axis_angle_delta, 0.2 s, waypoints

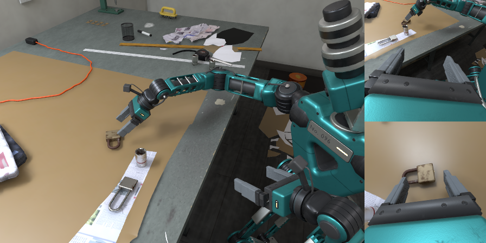R 609 -469 57, 73 -13 -67, -18 -98 0, 83. L 386 46 199, 15 -91 -39, -99 -11 -12, 94. Camera 731 385 720, -32 -72 -61, -92 40 1

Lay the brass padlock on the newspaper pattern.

right position: 2.1 -0.5 -2.0; rotation: -0.74 -0.47 0.48 0.8; gripper: 6.7
left position: 0.0 0.0 0.0
